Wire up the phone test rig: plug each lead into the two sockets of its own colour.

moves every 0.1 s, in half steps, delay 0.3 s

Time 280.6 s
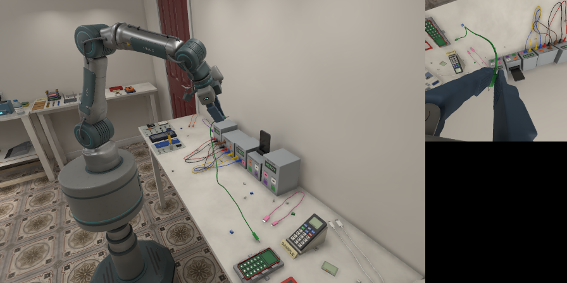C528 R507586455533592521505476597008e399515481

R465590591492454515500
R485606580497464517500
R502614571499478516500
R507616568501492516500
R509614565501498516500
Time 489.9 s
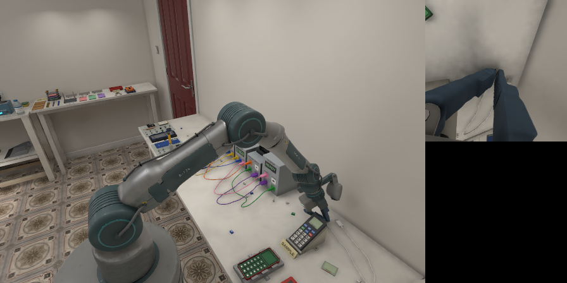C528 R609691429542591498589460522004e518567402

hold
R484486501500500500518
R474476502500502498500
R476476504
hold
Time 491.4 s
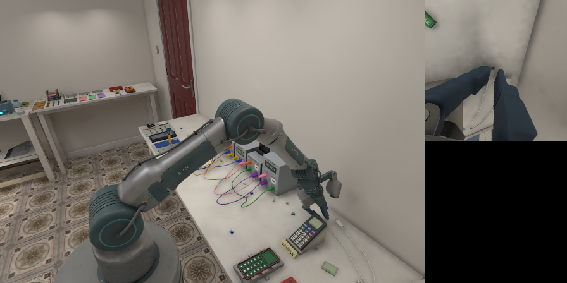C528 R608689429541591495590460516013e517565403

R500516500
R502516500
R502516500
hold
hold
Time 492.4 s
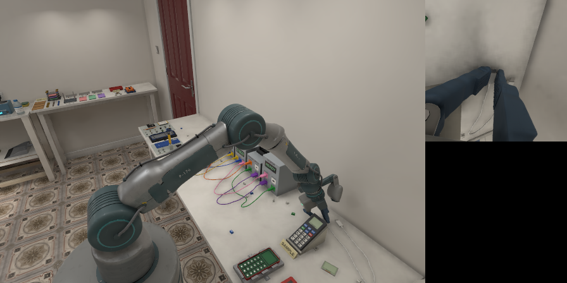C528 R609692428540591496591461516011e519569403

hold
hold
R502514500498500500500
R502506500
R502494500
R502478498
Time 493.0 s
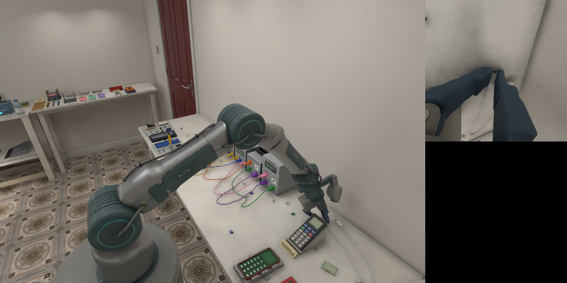C528 R609692428542591496590459515009e519569403

R500462498
R499466496
R498478498500500500504
hold
R498498500
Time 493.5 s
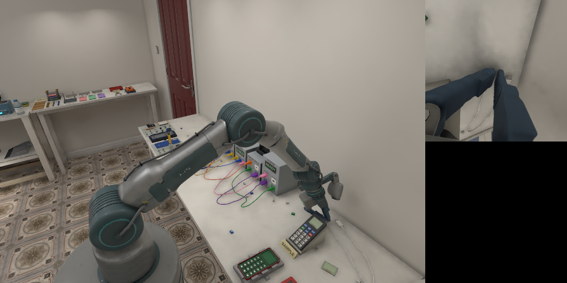C528 R610689428541591495590460516004e518566403

R498496500
R494496501502500502520
R488490502509498503500
R485486505513496504500
R483482507517494503500
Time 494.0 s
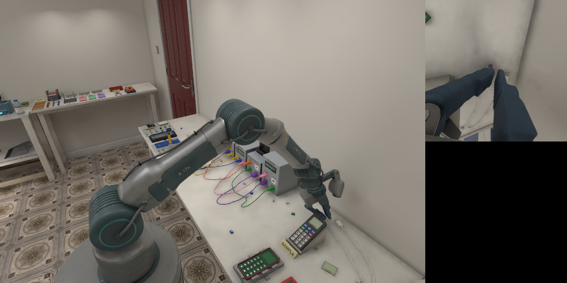C528 R610687428541591495590460516006e517565402

R485486509515496504500
R493490505509498503500
hold
hold
hold
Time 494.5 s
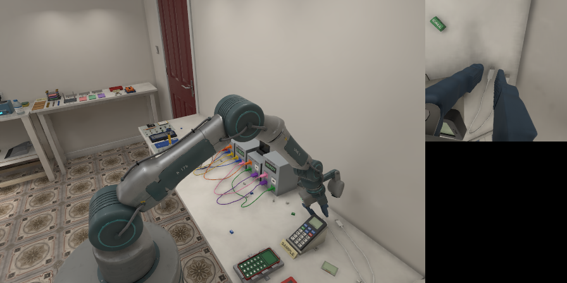C528 R607684430539592505591461514026e516560399

R506514497500502500488
R511530496
R513538496500502500500
R510528496
R506518497
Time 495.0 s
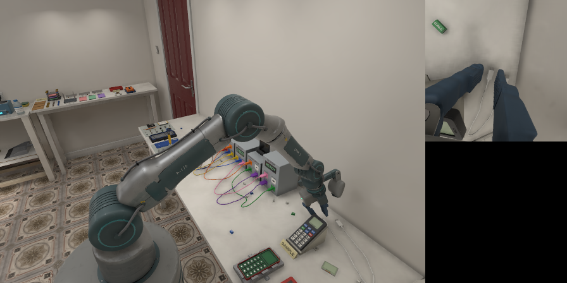C528 R607685430538592507591462514026e516561399

R502514500
R500514500
R498514500
hold
R500514500
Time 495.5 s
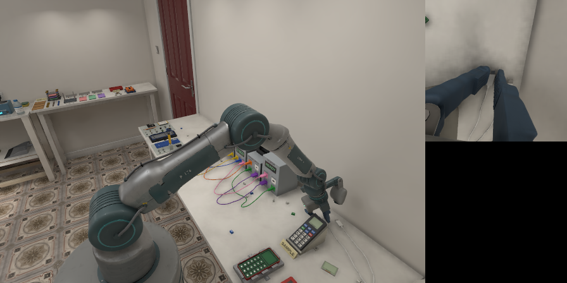C528 R610692429538592506591462513014e520567399

hold
hold
R500514500502500498496
hold
hold
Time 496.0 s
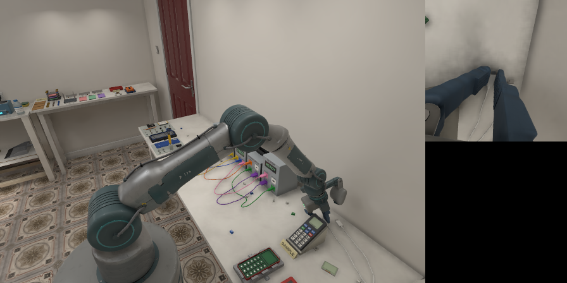C528 R610692429537593506592462513013e520568400

R500512500
hold
hold
R502508500
R502498500
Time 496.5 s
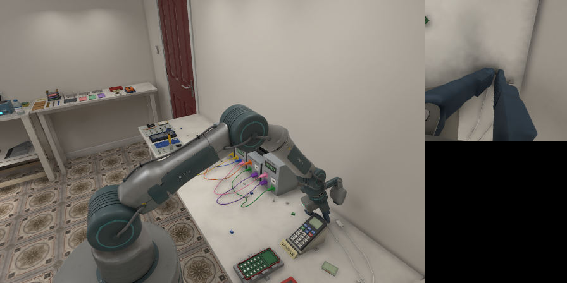C528 R610692429538592506591462513006e520568400

R500482500
R498468500
R498462500
R496474499
hold
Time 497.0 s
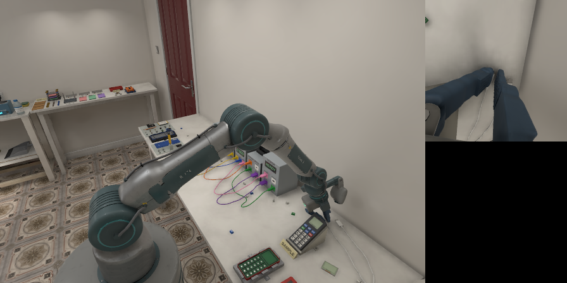C528 R610691429538593506592462513008e520567399

hold
hold
R488486500500498500518
R478476500500496500500
R480478501
R490490500500498500500
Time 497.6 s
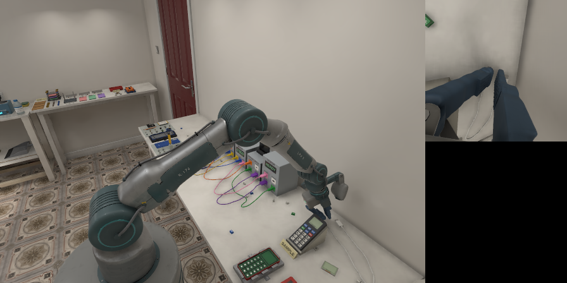C528 R610687429538592506591462513008e518564399

hold
hold
hold
hold
hold
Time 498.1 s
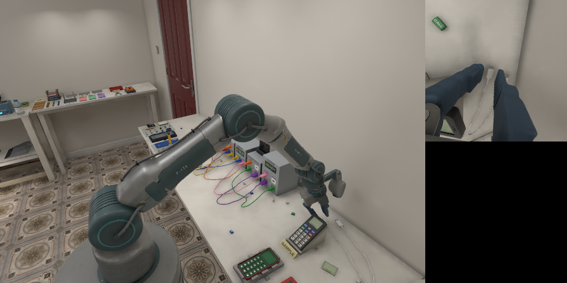C528 R607684429538592507591462515026e516560398

R504516501500502500488
R509532503500504500500
R511538502
R508526501
R504516497
R502516498
R500514498
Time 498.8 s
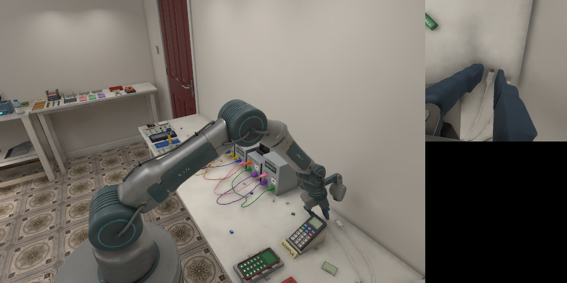C528 R609689430537593506592462513026e519565399

R500514500
R500514500
hold
hold
R500514500502500498496
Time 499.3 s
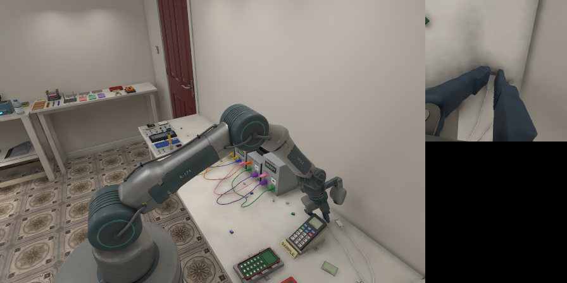C528 R609692429538592506591462513013e520568400

hold
hold
R500512500
hold
hold
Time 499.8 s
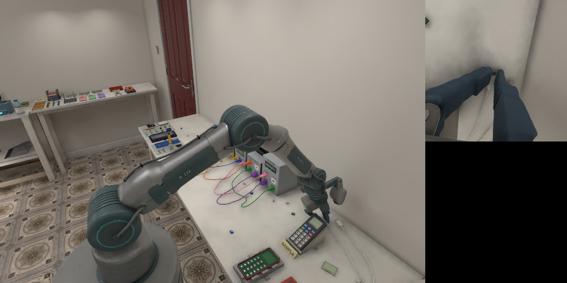C528 R610693429537593506592462513006e520568400

R502508500
R502498500
R502484500
R500468500
R498462498
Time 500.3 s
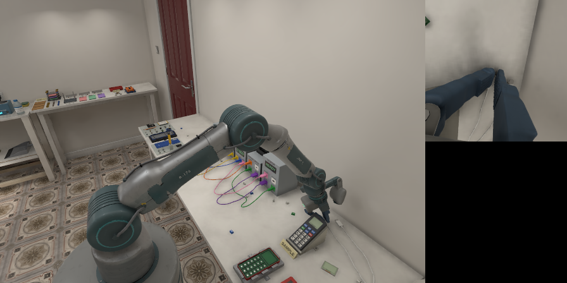C528 R610692429538592506591462513006e520568400

R496472499
hold
hold
R492492501501498496518
R484484501501496492500
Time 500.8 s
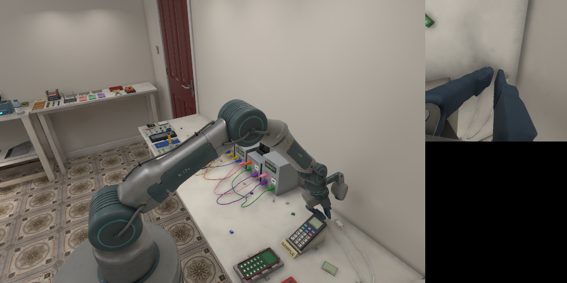C528 R610687429538592506591462513008e518564399

R480478501502496489500
R480482503503496491500
R488488502
R494494501
hold
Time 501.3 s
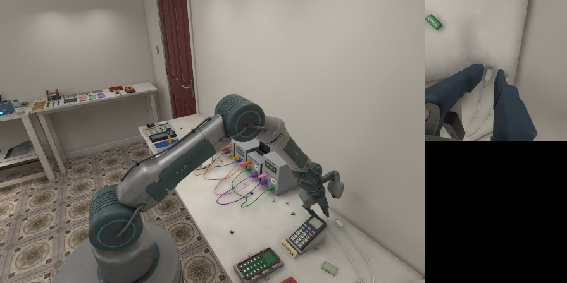C528 R607684430543590508589457515026e516560399

hold
R504516499500502500488
R512532498500504500500
R512538498
R510526498
R504518499
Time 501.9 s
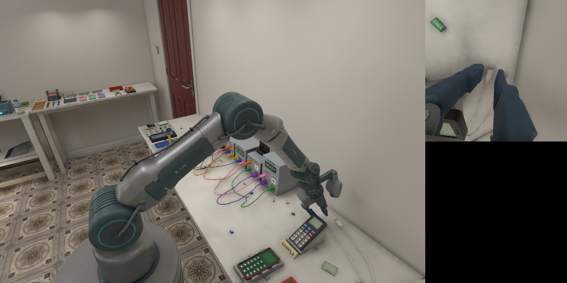C528 R607684430544590509588456515026e516559399

R504516499
R502516500
R500516500
hold
R502516500
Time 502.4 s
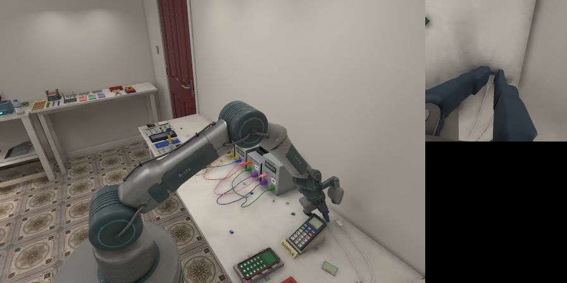C528 R609692430543590508589456514013e519566400

hold
hold
R502514500502500498497
hold
hold
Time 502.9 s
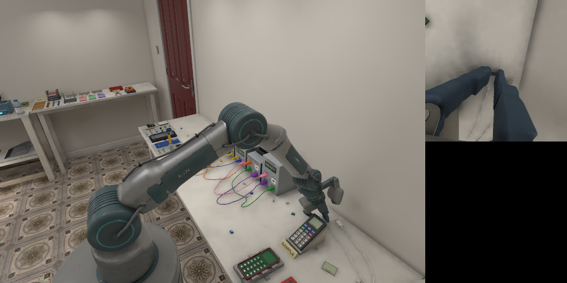C528 R609692430543590507589457514012e519567400

hold
hold
hold
hold
hold
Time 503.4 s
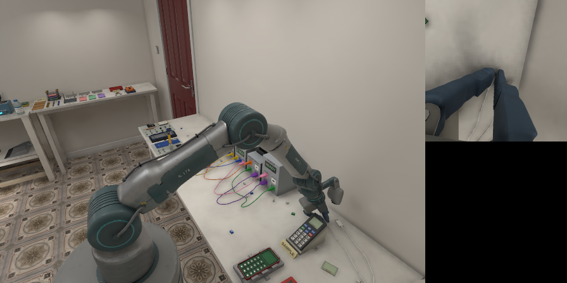C528 R609692430543590507589456514006e519567400

hold
R500506500
R498496500
R494490499
R490484500
R489480498499498504500
R489480498497496509500
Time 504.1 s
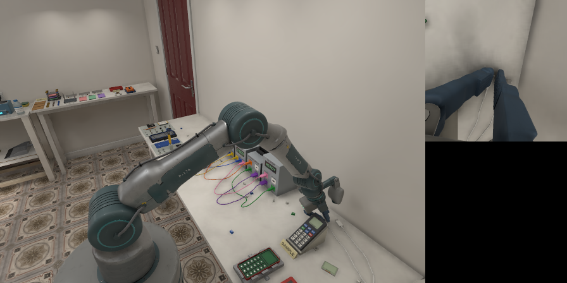C528 R610691430543590508589456514008e519566400

R493486497499496508500
hold
hold
hold
R498498500500500500506
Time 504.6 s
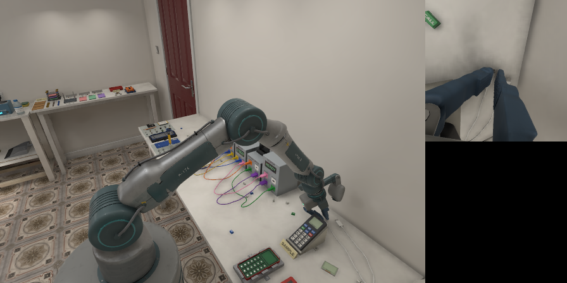C528 R608688429539592508590460516008e518563399

R500500500
R504508499
R504516499
R504518499
R502516500
R502514500
R500514500
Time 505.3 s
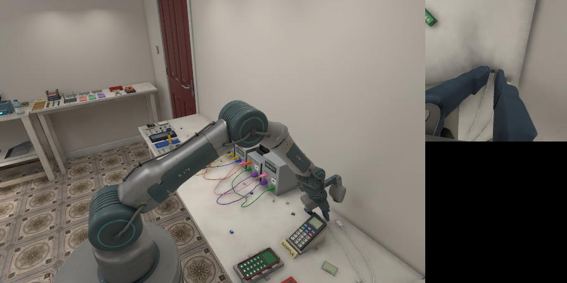C528 R609690429539592508590460516014e519565399

R498516500
R496516499
R496514499
hold
hold
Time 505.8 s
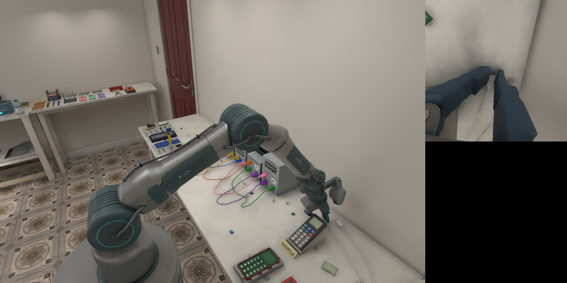C528 R609692429539592508591461516013e520567399

R496514501502500498503
R496514501502500498503
R498514500502500498503
R496514499502500500503
R496514499502500500497
hold
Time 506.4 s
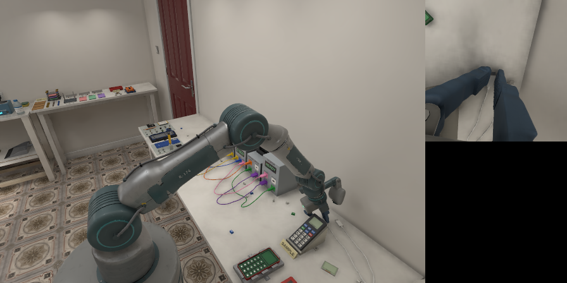C528 R609692429539592507590461516012e520567399

hold
hold
hold
R498508500
R498504500
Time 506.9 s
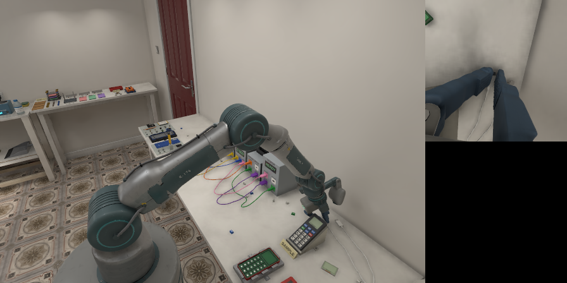C528 R609693429539592507590461516008e520567399

R498500500
R498498500
R498494500
R496490501
R496490501
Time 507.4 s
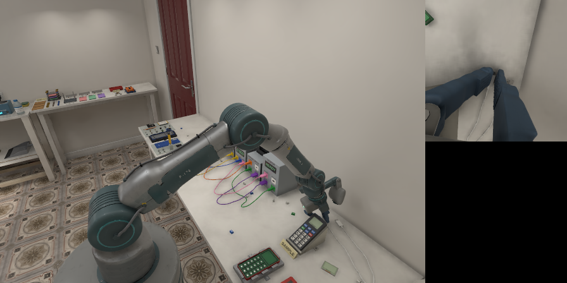C528 R609692429539592508590461516009e520567399

hold
hold
hold
R503480506500500500518
R512464510
R531452505499508496500
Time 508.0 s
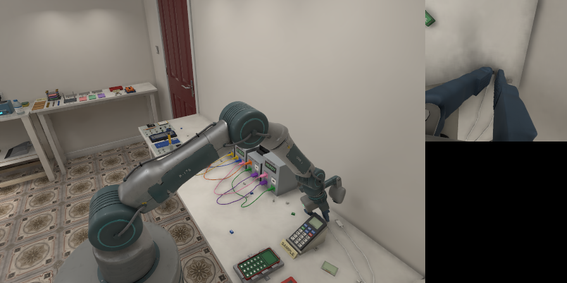C528 R609691429539592508590460516010e519566399

R547458490499516494500
R552474473499514496500
R546492462
R527502469
hold
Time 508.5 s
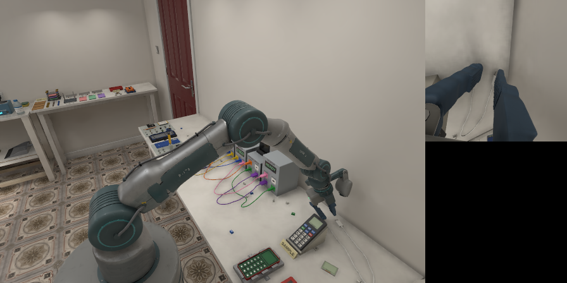C528 R616683429541591505590458510028e519565399

hold
hold
hold
hold
R504514497500498500491
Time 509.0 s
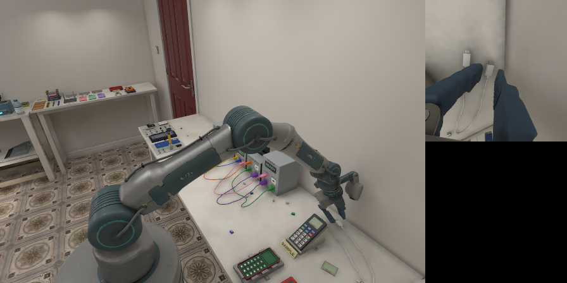C528 R621683424541591504591459509028e521568396

R508532497500494500500
R510538496
R508526499
R504514499
R502508498
R493506495499500504500
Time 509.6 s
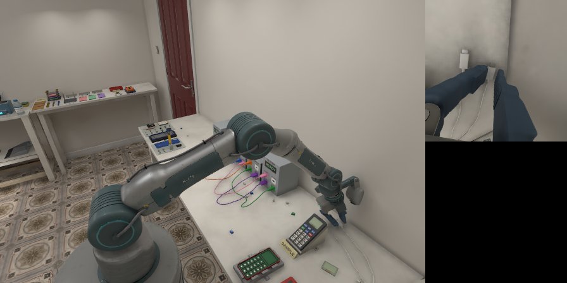C528 R623689424541591505590459511019e523572396

R485504492498500511500
R481502493498500514500
R481500493498500514500
R483500493497500517500
R485502492496500515500
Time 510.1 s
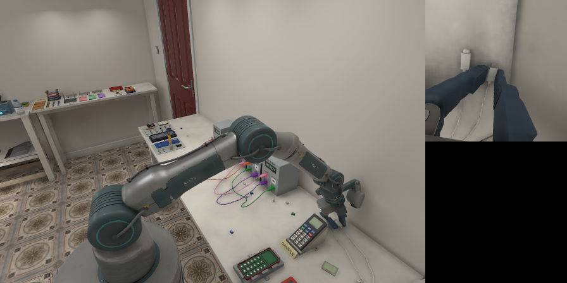C528 R622692423537593505592463512019e525575396

R489506496500500510500
R494512499
hold
hold
R496508501500500500493
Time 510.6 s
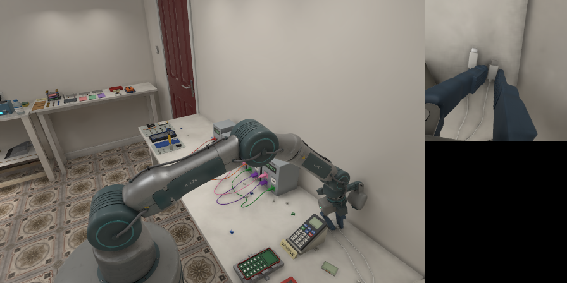C528 R619693422526596504596474512018e526577395

hold
hold
hold
R496508501500500500500
hold
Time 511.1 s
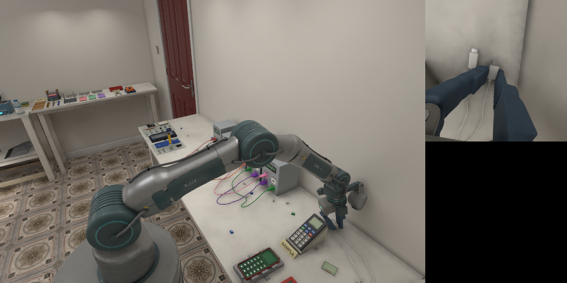C528 R619693422526597503596474512016e526578395

R496506501500500500507
R496500501
R496488499
R496472499
R498458500
R498468500
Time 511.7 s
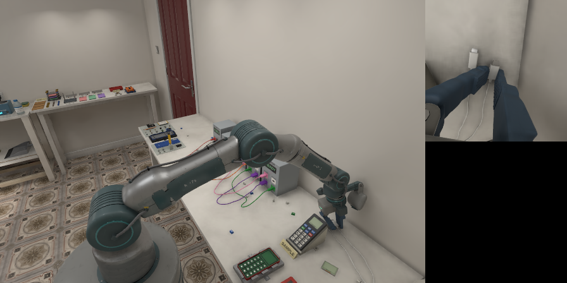C528 R619693422526596503596474512015e526578395

R498484500
hold
hold
R504468501504500487500
R511438502508500476500
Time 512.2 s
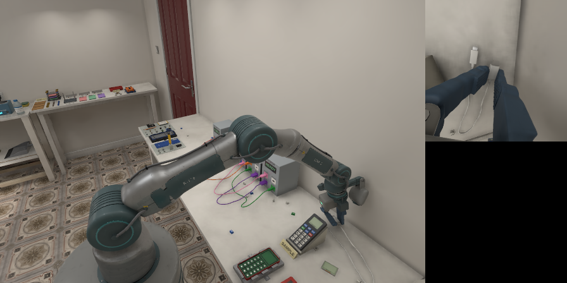C528 R619687422526597503596474512015e525574395

R515402504511500468500
R515388506512500465500
R516372511513500467500
R511366514513498471500
R508362513510498478500
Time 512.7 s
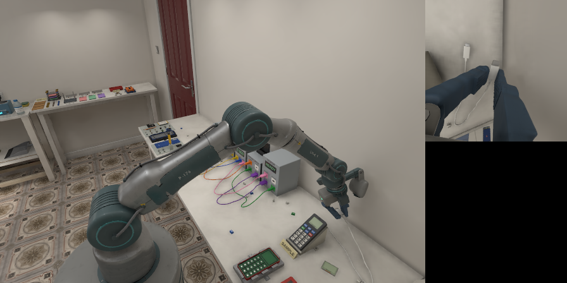C528 R622674422542591508590458510015e520564393

R506362509508498485500
R505362507507498491500
R503362508505498493500
R497364507503496495500
R489366506500496498500
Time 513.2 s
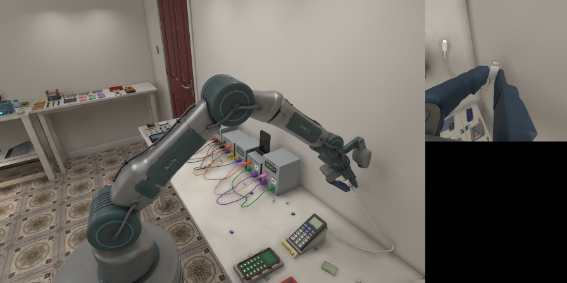C528 R625641425559579517579440507015e508544389

R485366505498494500500
R482366503496492503500
R480366501492488503500
R476366500488486502500
R474368500486482498500
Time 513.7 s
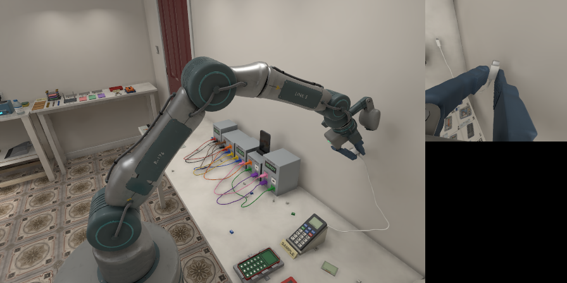C528 R623608426560578520578438509015e497533385

R471372499486480498500
R473386498486480498500
R478400500486482498500
R481412507486480498500
R474422517486476500500
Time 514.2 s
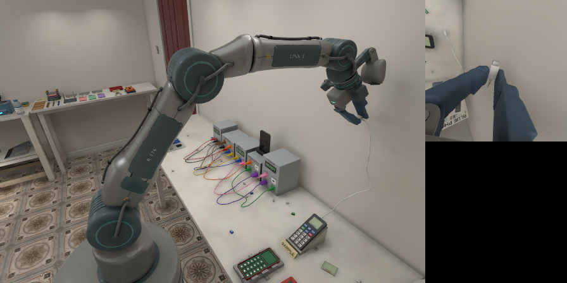C528 R618575426556580520576440527015e491528384

R441446532480464501500
R404470543476454502500
R379482549474448500500
R375484550474448502500
R379488551474448504500
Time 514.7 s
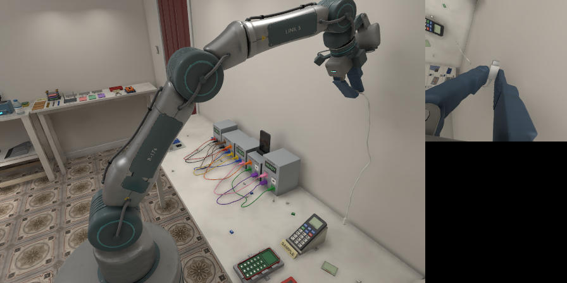C528 R609557431551583520566446553015e490527385

R383490552476446504500
R383488550478446504500
R381486551478444504500
R381488551478444504500
R381494555478444504500
